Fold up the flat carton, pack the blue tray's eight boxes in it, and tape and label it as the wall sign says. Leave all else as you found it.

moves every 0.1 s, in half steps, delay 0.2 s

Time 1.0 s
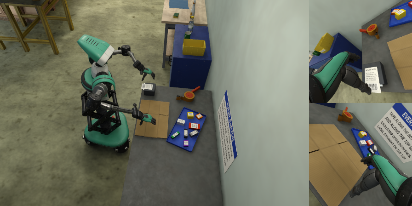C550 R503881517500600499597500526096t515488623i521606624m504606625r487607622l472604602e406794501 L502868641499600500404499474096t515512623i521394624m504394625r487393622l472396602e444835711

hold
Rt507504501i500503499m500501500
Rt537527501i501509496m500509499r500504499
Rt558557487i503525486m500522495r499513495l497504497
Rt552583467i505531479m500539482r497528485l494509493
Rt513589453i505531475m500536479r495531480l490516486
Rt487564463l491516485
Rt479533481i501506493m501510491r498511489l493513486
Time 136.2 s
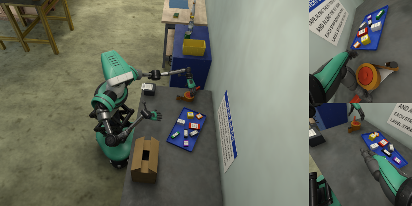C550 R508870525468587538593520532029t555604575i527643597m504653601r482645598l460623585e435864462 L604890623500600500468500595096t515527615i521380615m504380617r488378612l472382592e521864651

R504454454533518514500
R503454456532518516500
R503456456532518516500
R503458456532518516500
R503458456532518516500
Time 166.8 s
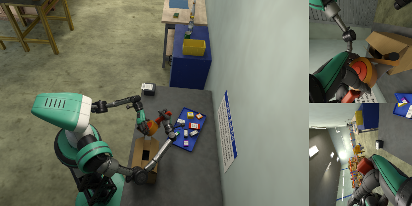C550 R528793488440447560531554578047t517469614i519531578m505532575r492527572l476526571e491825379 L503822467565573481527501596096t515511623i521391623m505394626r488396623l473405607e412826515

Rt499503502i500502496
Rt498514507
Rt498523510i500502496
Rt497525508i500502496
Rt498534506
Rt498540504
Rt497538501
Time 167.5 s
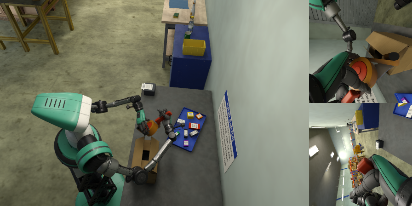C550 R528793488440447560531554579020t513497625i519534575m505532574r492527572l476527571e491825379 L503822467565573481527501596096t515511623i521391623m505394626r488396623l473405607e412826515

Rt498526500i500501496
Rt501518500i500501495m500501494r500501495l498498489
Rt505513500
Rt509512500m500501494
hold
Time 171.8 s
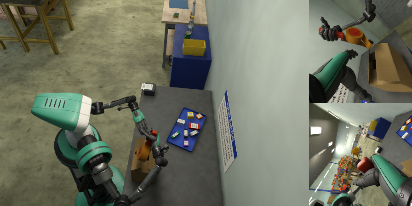C550 R498773425420481556552523582000t518518628i519534575m506533574r492528572l477527571e467823333 L492828466530593477473532591096t514526614i521379614m504379615r488378612l471382592e404832515

R455506401504498476500 L507534494486478522500
R460526414503498477500 L505524493490484518500
R467550430501496481500 L503516497494490510500
R477576451502496486500e436532512
R486596466502498490500e433530515 L500502500499498502500
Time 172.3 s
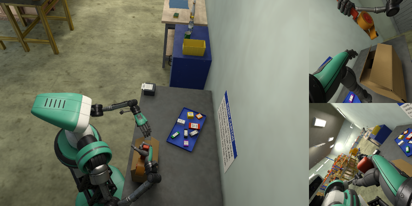C550 R488778402417495555555509583000t518518628i519535575m506533574r492528572l477527571e452833335 L493835465518594470454534582096t514526614i521379614m504379615r488378612l471382592e403835512

R488606476501498492500
R490608478499498493500
R491602479499498493500
R491594481
R493572486498500495500e468496493
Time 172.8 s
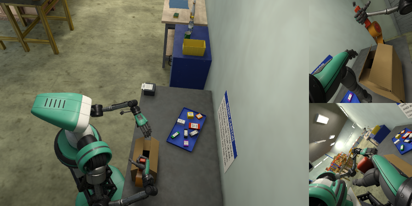C550 R485804395416498555554504584000t518518628i519535575m506533574r492528572l477527571e435840340 L493835465517594470453534581096t514526614i521379614m504379615r488378612l471382592e403835512

R495546491496500494500e480484476 L499500502
R497520497e492484477
Re500492489
hold
hold
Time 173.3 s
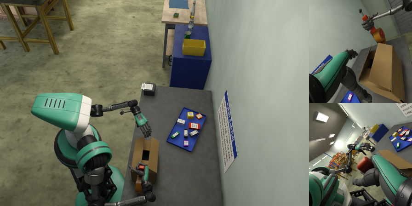C550 R483816393416501554554503584000t518518628i519535575m506533574r492528572l477527571e430839338 L493835465517594470453534581096t514526614i521379614m504379615r488378612l471382592e403835512

hold
Li500500501
Lt501499501i499502502m500507502r500502501
R500498500497500497500 Lt502495504i497507506m500537502r499519504l500506505
Lt501490507i496512508m501566483r500563495l503539515
Lt497487507i495513507m502566463r501576469l506571498
Lt501490505i497510504m502541459r503558452l507570466
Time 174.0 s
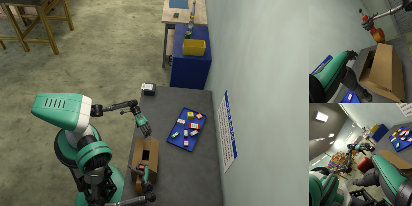C550 R484816393416502554554503584000t518518628i519535574m506533574r492528572l477527571e431839337 L493835465517594470453534581096t515520619i517387621m505430610r487420615l473405604e403835512

Lm501515474r502523460l505540456
Lt502498501r501505483l502511471
Lm500501496r500500497l500500492
Lm500500498r500500498l501500498
Lr500499497l501500498
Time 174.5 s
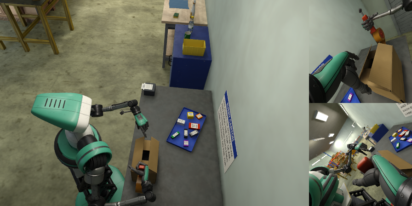C550 R484816393416502554554503584000t518518628i519535574m506533574r492528572l477527571e431839337 L493835465517594470453534581072t515512623i515395623m506457575r490460570l478462564e403835512

Lr500500498
Lr500500498l500500498
hold
hold
Ll500500499
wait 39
R498500499499498497500 L502500496499496502500t500490502i500511502
R497502501498496495500 L502504490498492506500t500485502i500512502
R497504501499494493500 L505508483495484511500t500485501
R497502501499494493500 L508512475493476517500t500495500i500507500
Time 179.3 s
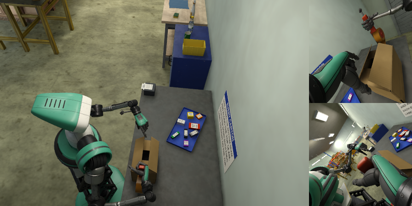C550 R483816393416502554554503584000t518518628i519535574m506533574r492528572l477527571e431839338 L493835464517594470451534580065t515508624i515400625m506456574r490460566l479461560e403835512

R498500499 L510514472490470520500t500497500
L509516469489468521500t500491500i500511500m500500499r500500499l500499499e498506490
R500498500 L509516469491468522500t500498500i500501500m501500500r500500499l500500499e500500500
L509516469491468522500m501500500r500501500e502500496
L511516470491468522500m500500501r500500501e503502493
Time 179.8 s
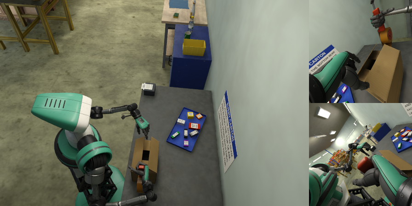C550 R483817393414504551551501586000t518518628i519535574m506533574r492528572l477527571e432839338 L495839456508594466427529562042t515492625i515414625m506456574r490460566l478461560e403837509

L511514470489468521500e507498499
L511516470489468521500m499500500e508494506
L509516469491468522500e510490508
L509516469491468522500e512490503
L509516469492468520500e514488502
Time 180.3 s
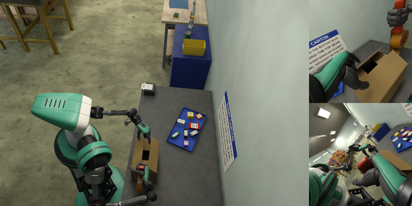C550 R483817393414504551551501586000t518518628i519535574m506533574r492528572l477527571e432839338 L498844448500591459408516536048t515496625i515411625m506456574r490460566l478461559e405836509

L508516471490470520500e514496493
L507512473490472518500
L504512480494478515500
L504506486496486509500
L502502494498494506500
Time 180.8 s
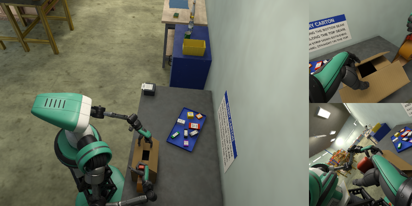C550 R483817393414504551551501586000t518518628i519535574m506533574r492528572l477527571e432839338 L500847441496587452401503513048t515496625i515411625m506456574r490460566l478461559e408835507

hold
hold
hold
hold
L497508501t500495500i500507500
L497516501t500490500i500512500
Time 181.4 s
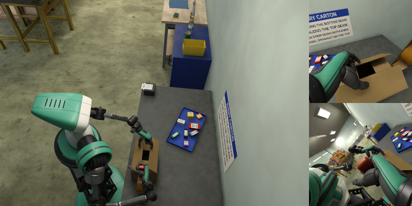C550 R483817393414504551551501586000t518518628i519535574m506533574r492528572l477527571e432839338 L500848440495587450400500509048t515496625i515411625m506456574r490460566l478461559e409835506

L499528502t500489500i500513500
L500536500t500490500i500498500
L498542499t500501500i500501500
L498544499t500498500i500505500m500500499r500500499
L499544502m500500498r500500498l501499499
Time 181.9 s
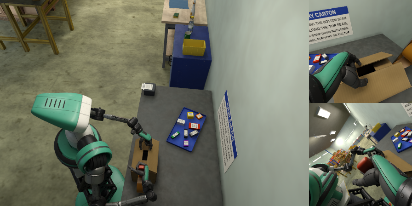C550 R483817393414504551551501586000t518518628i519535574m506533574r492528572l477527571e432839338 L500855440496586450400500509033t516485625i515419625m506456574r490460566l478461559e406837505

L499542502t499494499i500509499m500500497r500500497l501499498
L499538502t499491499i501510499
R499498502 L497536501t499491499i501510499m500500498r500499498l500500498
R500498511 L497530501t498490499i500511499r500499498
R502498522501500498500 L497524501t498489498i500510498m500500498
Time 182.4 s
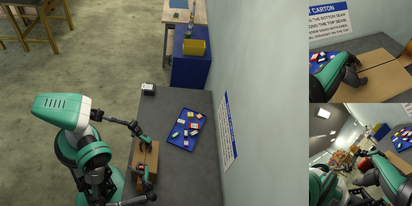C550 R483817393414504551551501586000t518518628i519535574m506533574r492528572l477527571e432839338 L500862440496586450400500509023t517480624i516429625m506456571r490460564l479460557e404839504

R505496535503500497500 Lt498488498i500509498r500500498l500500499
R506496544503500497500 Lt498488498m500500498r500500498l500499498
R508496549503500499500 L500514500t498490498i500506499m500500497r500500497
R506496548503502499500 Lt497496499i499500500l501499498
R505496541505502498500 Lt496502501i499496501m501500497r500499497l501499498
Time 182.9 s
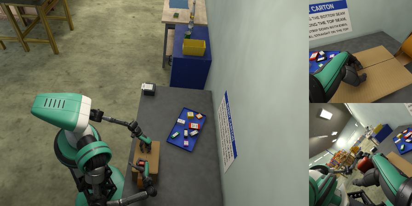C550 R484816402414503551551499586000t519519628i519535575m506533574r492528572l477526570e434841340 L500864440496586450400500509005t519468622i517440623m506457568r490459561l478460555e404839504

R501496533508500497500t501510500 Lt497506502i499492502m500499497l500499498
R502496522t499508500 Lt497508502i499491502m500499498
Rt498508500 Lt497509502i499491502m500499501r500500501l500501500
Rt499510499 Lt497510502i499491502m500500503l501501502
Rt499512499 Lt497510502i499491502m500501504r500501503l501501503
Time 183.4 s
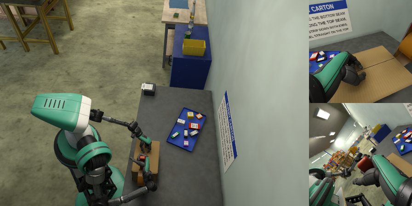C550 R484816408415505553553501585000t517519628i519535575m505533574r492527572l476526570e436841341 L500864440496586450400501509005t518467622i516438623m506456565r490458558l478459553e404839504

Lm500501504r500501503
Lt497510502i499492502r500501503l500501502
Li499492502m500500503l500501502
R501490507512496496500 Lr500500502
R503484508510496498500 L498516504t497509502m500500502l500500502
R507474509506494496500 L498518504
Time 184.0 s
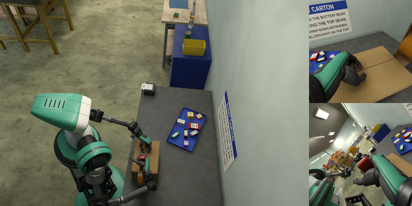C550 R484816408415505553553502585000t517522628i519535575m505533574r492527572l476526570e436841341 L500864440496586450400501509008t518469622i516436624m506457570r490460562l479461556e404839504

R508468512503494497500 L497520503m500500501r500500501
R508468516501496498500
R506474522498496499500 L497522501m500500501
R506478528496496498500
R504480532494496498500
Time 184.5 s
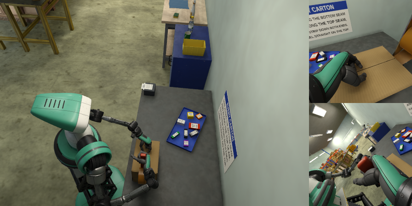C550 R486810410415507552552508585000t517522628i519535575m505533574r492527572l476526570e442839339 L500864440496586449400501509009t518470623i517436624m506457572r490459564l478461558e404840504

R506482533494498498500 Lr500500501
R506486533494498500500
R505488535494498500500
R504490536494498498500
R504494536494498498500
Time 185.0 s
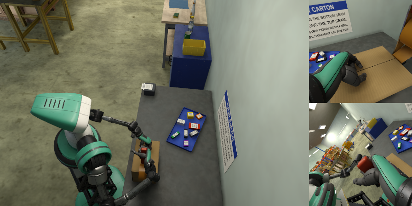C550 R487807417414512550552517584000t517522628i519535575m505533574r492527572l476526570e449836337 L500864440496586449400501509008t518470623i517436624m506457572r490459565l478461558e404840504

R504496536496498498500
R504500536494498500500
R506500537493498501500
R507504535491498501500
R505502535491498501500
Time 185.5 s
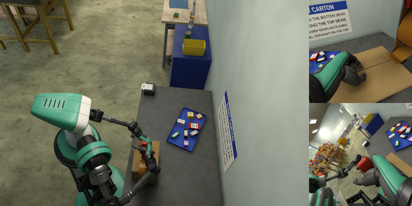C550 R487806426414518548551527581000t517522628i519535575m505533574r492528572l476526570e458832336 L500864440496586449400501509008t519470622i517436624m506457572r490459565l478461558e404840504

R506506533489498500500
R506510533488500502500
R506512533488500502500
R505512535488500502500
R506512537491500501500
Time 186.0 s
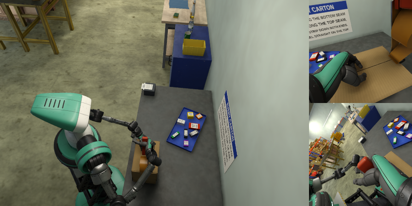C550 R488808434414522546551536578000t517521628i519535575m505533574r492528572l476526570e467826336 L500864440496586449400501509008t519470622i517436624m506457572r490459565l478461558e404840504

R507514540494500500500t503509500
R506512542496500500500t504507500
R507512544
R508510549497502501500t502509499
R508506553t500510499
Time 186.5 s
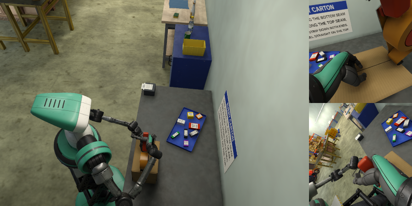C550 R489811443413525543550543575000t518521628i519536575m506533574r492528572l477526570e475824340 L500864440496586449400501509008t519470622i517436624m506457572r490459565l478461558e404840504

R507504546502500501500t498510499
R506504533
R504504517
hold
hold
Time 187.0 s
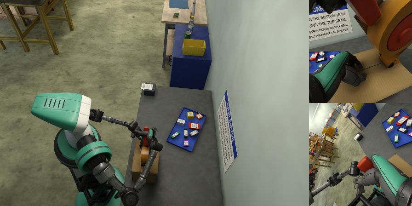C550 R490812454413527543550545574000t518523628i519535575m505533574r492528572l476526570e480824347 L500864440496586449400501509008t519470622i517436624m506457572r490459565l478461558e404840504

hold
R503496499 L500498500503498499500t496509502i498492502
R503494499 L503478499502498496500t496510502i498491502m500500501l501500501
L503476499t497510501i499492501m500500502r500500501
L503484499500500496500
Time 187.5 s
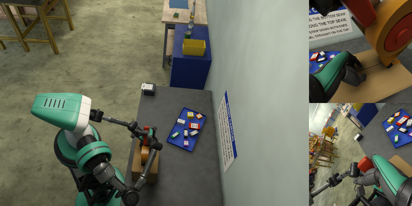C550 R490812454414526543550545574000t518523628i519535575m505533574r492528572l476526570e480824347 L500862440497587450400502508019t516477624i515429626m506457573r490459565l479461558e404840504

Ll500500501
hold
L497500501t500496500i500504500
L495500502500502494500t500490500i500509500
L490498504501504487500t500488500i500513500
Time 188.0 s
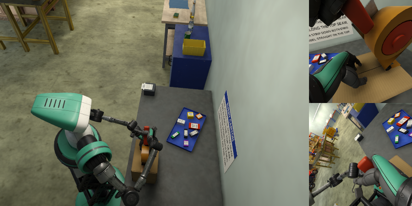C550 R490812454414526543550544574000t517523628i519535575m505533574r492528572l476526570e480825347 L500861440499587450400504508024t515481624i515426626m506457574r490459566l479461560e404839504

L482496508501508477500t500489500i500512500
L475496509502510470500t500492500i500507499
L472496510501512466500t500498500i500504499
L472496510502512464500
L471498512502512464500t500496498i501507498m500500499r500500499l500500499
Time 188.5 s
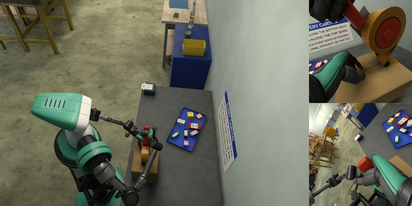C550 R490812454414526543550544574000t517523628i519535575m505533574r492528572l476526570e480824347 L496860442514586451404524515003t515467624i516441625m506457574r490459566l479461560e394842508

L471498512501512466500t500499500i500500501m500499500r500501500l500501500
L472498510501512466500t501495499i501504499m500500499
L472498510501512466500t501486495i502512495m500500497r500500498l500500498
L472498510501512466500t500501500i500500499m499500500r499500500l500499500
L474498511501512466500t499504502i499494502m500500501r500500501
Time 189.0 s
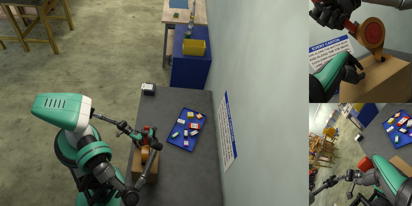C550 R490812454414526543550544574000t518523628i519535575m505533574r492528572l476526570e480824347 L490859444534579450418551525000t516462623i517447624m507457573r490460565l479461559e381840516

L479504509502510470500m500500502
R501500503502500501500 L484510506501508477500l501500501
R501500507 L491520505499504487500
R502504516500500500500 L497528503
R502508531496500500500 L500526500
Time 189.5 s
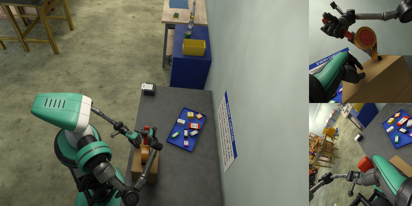C550 R490812455414526543550544574000t517523628i519535575m505533574r492528572l476526570e480825348 L485860446548571448434568531002t515466625i516441625m506456574r490460566l479461560e379831527

R503512545493500501500 L500518500
R505514554493500501500 L500514500
R507518555495500502500 L501510498t499507502
R507518555495500502500 Lt499509502
R505518554495500502500 Lt498511502
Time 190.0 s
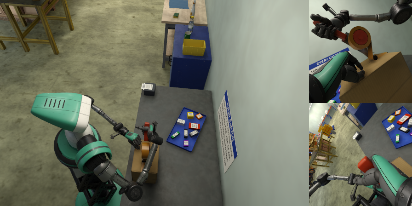C550 R491815467413529541550551571000t518523628i519535575m505533574r492528572l476526570e486825358 L485863447549570447434569531000t516458623i516441625m506456574r490460566l479461560e381829529

R505516554495502502500 Lt498513503
R505514554497502501500 Lt498514503
R507510557 Lt498515503
R507506557504500502500 Lt498516503
R507504557 Lt498516504
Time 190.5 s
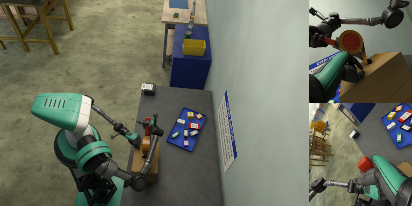C550 R492819481413531539550556567000t518523628i519535575m505533574r492528572l476526570e490825372 L485863446549570447435569531000t516460622i516441625m506456574r490460566l479461560e381829529

R507502557 Lt497517504
R508502560 Lt497518504
R508502560
R507502557 Lt497519503
R507504557 Lt497520503
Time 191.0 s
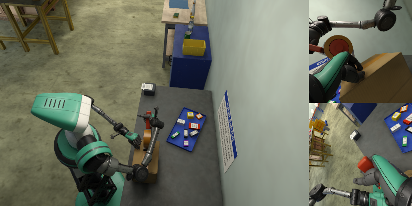C550 R493819494413531538549556566000t518523628i519535575m505533574r492528572l476526570e492823386 L485862446549569447435569531000t516461623i516441625m506456574r490460566l479461560e381829529

R508502558506500502500
R508502558 Lt497521503
R508502553506502500500 Lt497521503
R505504550504502500500 Lt496522503
R506504548504502502500
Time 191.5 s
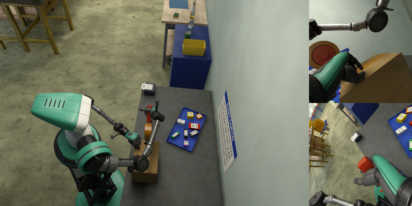C550 R494819509413532538550557565000t518523628i519535575m505533574r492528572l476526570e492820399 L485862446549569447435569531000t516463623i516441625m506456574r490460566l479461560e381829529

R506506548501500503500 Lt496522503
R507512546497500503500 Lt496523503
R507516544495502502500
R507518540489502500500 Lt495524503
R507520535487500499500
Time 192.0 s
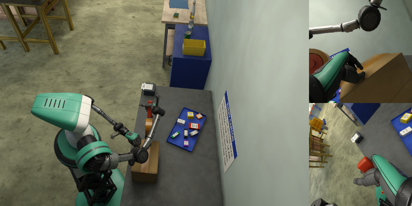C550 R495822520413531537548560564000t517522628i519535575m505533574r492528572l476526570e491815411 L485862446549569447435569531000t516463623i516441625m506456574r490460566l479461560e381829528

R506528528487500499500 Lt494524503
R503538519487502499500 Lt494524503
R503540508487502499500
R502536501487502499500 Lt494524503
R502528494489500500500 Lt494525503
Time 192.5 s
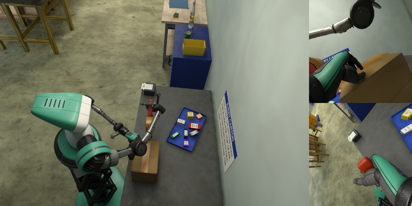C550 R496830526412534534548565559000t517522628i519535575m505533574r492528572l476526570e488812419 L485862446549569447435570530000t516464624i516441625m506456574r490460566l479461560e381829528

R500518494
R500508494
R502500496494500498500
R503498499493500497500 Lt494526502
hold
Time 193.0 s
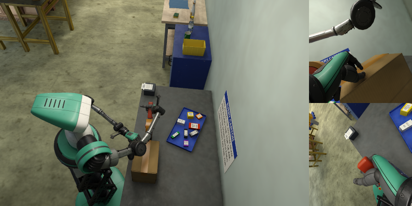C550 R496835525412535533548567557000t517522628i519535575m505533574r492528572l476526570e488813419 L485862446549569447435570530000t515464625i516441625m506456574r490460566l479461560e381829529

hold
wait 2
R504500500
Lt494526501
hold
R502498501494500498500 Lt493526501
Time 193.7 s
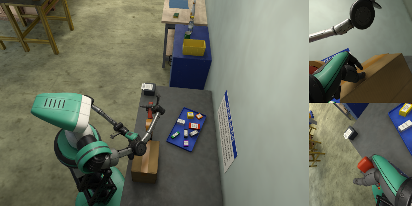C550 R496835525412535533548567556000t517522628i519535575m505533574r492528572l476526570e488812419 L485862446549569447435570530000t515464625i516441625m506456574r490460566l479461560e381829529

hold
Lt493525502
R501500498
R500500494
R501500492
